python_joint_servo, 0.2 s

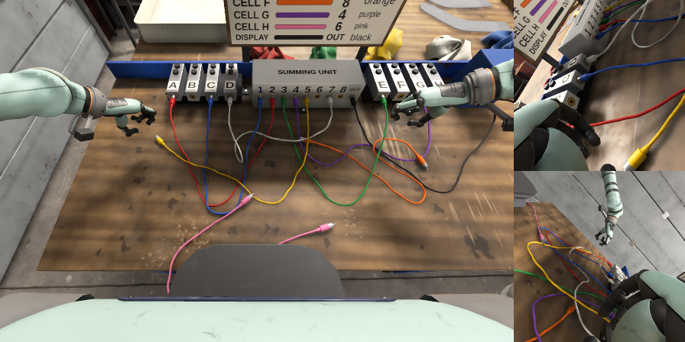R joints 38 87 -41 96 164 -73 -62, 431 -320 143, 4 29 -96, 14 94 30, 14, tips 14 21 91, 14 58 92, 5 36 62. L joints 71 87 -86 109 109 -32 -9, 467 295 73, 0 -1 -100, -69 73 0, 13, tips 14 -21 90, 14 -58 92, 6 -37 62. Torso joints 271. Base. Head 0 57. Camera 111 0 528, 46 0 -89, 0 -100 0
right.servo_j([0.670, 1.522, -0.718, 1.680, 2.863, -1.277, -1.077])
right.gripper.move(0.014)
right.move_thumb(0.014, 0.021, 0.091)
right.move_index(0.014, 0.058, 0.092)
right.move_middle(0.005, 0.036, 0.062)
left.servo_j([1.231, 1.518, -1.498, 1.905, 1.907, -0.552, -0.166])
left.gripper.move(0.013)
left.move_thumb(0.014, -0.021, 0.090)
left.move_index(0.014, -0.058, 0.092)
left.move_middle(0.006, -0.037, 0.062)
torso.move(0.271)
base.move(0.000, 0.000, 0.000)
head.move(0.002, 1.000)

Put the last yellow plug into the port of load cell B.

right.servo_j([0.671, 1.521, -0.719, 1.679, 2.862, -1.278, -1.077])
right.move_middle(0.005, 0.037, 0.061)
left.servo_j([1.227, 1.482, -1.527, 1.899, 1.785, -0.515, -0.059])
left.gripper.move(0.014)
